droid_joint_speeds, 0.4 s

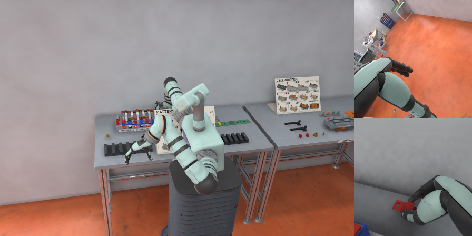R joints 133 103 137 82 -42 -36 -85, 155 -800 33, 56 -10 -82, -18 -98 0, 6, tips 13 26 104, 14 54 105, 5 37 56. L joints 115 94 -54 109 145 -124 88, 399 298 456, 0 1 -100, -100 0 0, 81, tips 13 10 103, 18 -89 104, 3 -90 105. Torso joints 243. Base. Camera 496 1310 1287, -21 -83 -52, -97 22 4

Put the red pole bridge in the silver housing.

[0.08, -0.70, -0.60, 0.39, -0.11, -0.38, 0.87, 1.00, 0.003, 0.000, -0.002, 0.000, 0.000, 0.000, 0.000, 0.003, -0.004, -0.01, 0.00, 0.00, 0.01, -0.01, 0.02, -0.01, 0.00, 0.000, 0.000, 0.000, 0.000, 0.000, 0.000, 0.000, 0.000, 0.000, 0.004, 0.000, 0.000, 0.000]
